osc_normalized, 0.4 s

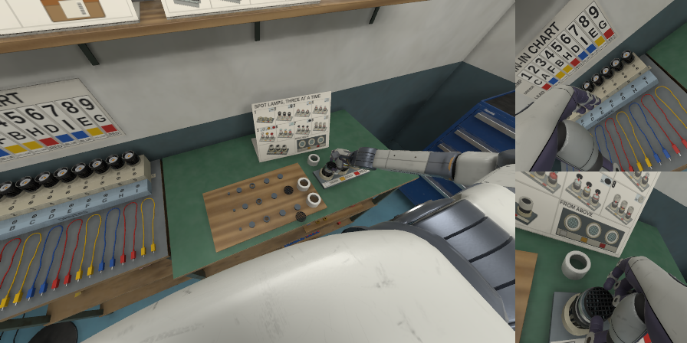R 441 -537 91, 7 11 -99, 89 -45 2, 25, tips 16 19 107, 16 74 107, 6 44 65, -10 42 58, -22 41 52. L 412 469 401, 0 0 -100, -100 0 0, 96, tips 15 12 123, 21 -106 124, 4 -106 125, -13 -107 122, -28 -104 102. Base. Head -22 55. Camera 117 -27 746, 53 -21 -82, -37 -93 0

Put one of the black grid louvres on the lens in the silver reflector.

[-0.003, -0.001, -0.025, 0.000, 0.000, 0.000, 0.79, 0.000, 0.000, 0.000, 0.000, 0.000, 0.000, 0.000, 0.000, 0.000, 0.000, 0.000, 0.000, 0.000, 0.000, 0.000, 0.000, 0.000, 0.000, 0.000, 0.000, 0.000, -1.00, 0.000, 0.000, 0.000, 0.000, 0.000, 0.000, 0.000, 0.000, 0.000, 0.000, 0.000, 0.000, 0.000, 0.000, 0.000, 0.000, 0.000, 0.000, 0.000, 0.000]
